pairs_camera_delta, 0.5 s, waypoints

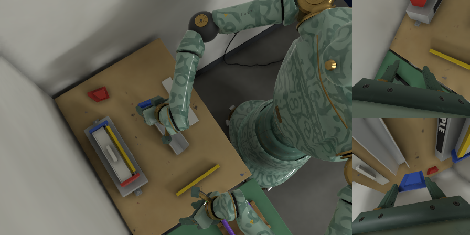R -90 -41 1275, -42 -22 88, -87 38 -32, 70. L 42 303 1201, -55 30 78, 56 -55 61, 61. Base. Camera 2206, -1 -22 -97

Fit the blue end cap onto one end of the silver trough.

R: position x=-7 y=-17 z=+62 rotation rx=+14.6 ry=+4.6 rz=-7.8 grip=-5 | L: position x=+0 y=+0 z=+0 | base forward=+0 left=+0 turn_left=+0.0
